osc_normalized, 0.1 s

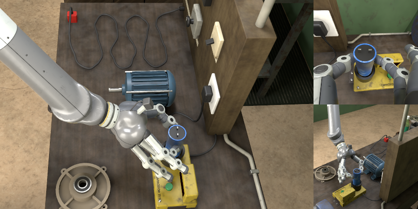R 249 -697 142, -9 -86 -50, -99 11 -2, 38, tips 0 -34 175, 30 95 176, 0 27 177, -30 95 176. Camera -198 -541 960, 56 -12 -82, -10 -99 8

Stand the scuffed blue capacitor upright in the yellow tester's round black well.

[0.002, 0.000, -0.054, 0.000, 0.000, 0.000, 0.70, 0.000, 0.000, 0.000, 0.000, 0.000, 0.000, 0.000, 0.000, 0.000, 0.000, 0.000, 0.000]
